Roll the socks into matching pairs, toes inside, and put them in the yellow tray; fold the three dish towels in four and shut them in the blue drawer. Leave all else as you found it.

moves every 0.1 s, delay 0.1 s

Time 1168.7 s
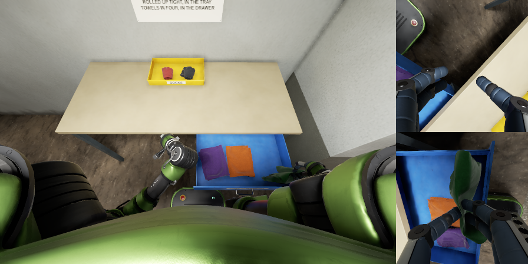C563 R614675283498598520511520403000t500492645i512507648m488509647e537653243 L462665312478594526439466572043t500531645i512471647m488470647e427653231 E500563

R500518507499501500500
R500521509
R500521511500502500500
R500521513500502500500
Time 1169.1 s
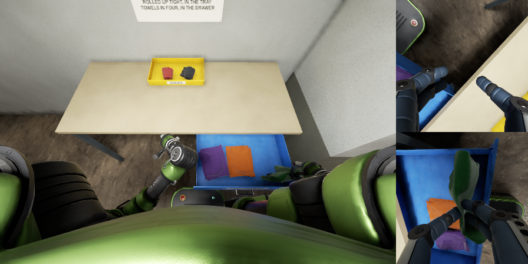C563 R614681285498598519510519402000t500492645i512507648m488509647e536653242 L462665312478594526439466572043t500531645i512471647m488470647e427653231 E500563

R499520515500502500500
R499520517499502500500
R499519520499502500500
R500519521499502500500
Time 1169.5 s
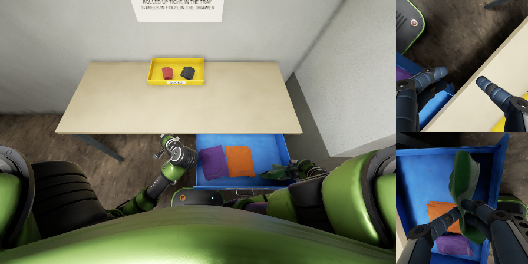C563 R614687289498598519508519402000t500492645i512507648m488509647e535653241 L462665312478594526439466572043t500531645i512471647m488470647e427653231 E500563

R500519522
R500520522499502499500
R499520521
R499520521499502499500
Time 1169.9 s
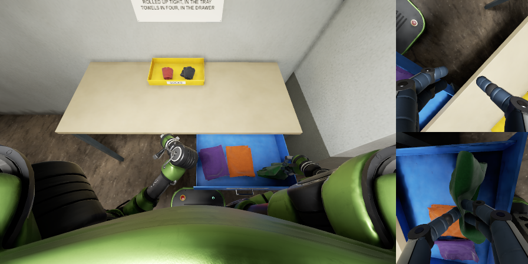C563 R614693296498598518506518402000t500492645i512507648m488509647e536653239 L462665312478594526439466572043t500531645i512471647m488470647e427653231 E500563

R499520520
R500520520499502500500
R500520520
R500520520499502500500
